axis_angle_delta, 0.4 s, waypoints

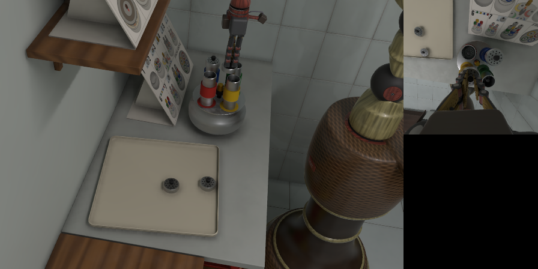R 518 -207 311, 0 1 -100, -8 -100 -1, 13. Camera 883 1023 1168, -17 -70 -69, -98 15 9

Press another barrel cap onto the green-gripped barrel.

position: -3.8 -5.4 -0.9; rotation: -0.41 0.13 -0.90 0.3; gripper: 0.0
